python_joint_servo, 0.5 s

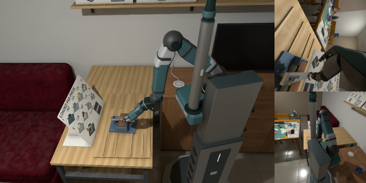R joints -85 42 132 -51 -61, 129 505 144, 57 46 -68, -63 78 0, 30, tips 15 16 125, 15 78 126, 6 44 74. Torso joints 756. Base. Camera -806 596 1099, 77 -13 -63, -20 -98 -4
arm.servo_j([-1.478, 0.733, 2.300, -0.884, -1.061])
arm.gripper.move(0.030)
arm.move_thumb(0.015, 0.016, 0.125)
arm.move_index(0.015, 0.078, 0.126)
arm.move_middle(0.006, 0.044, 0.074)
torso.move(0.756)
base.move(0.000, 0.000, 0.000)

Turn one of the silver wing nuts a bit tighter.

arm.servo_j([-1.397, 0.849, 2.353, -1.092, -1.107])
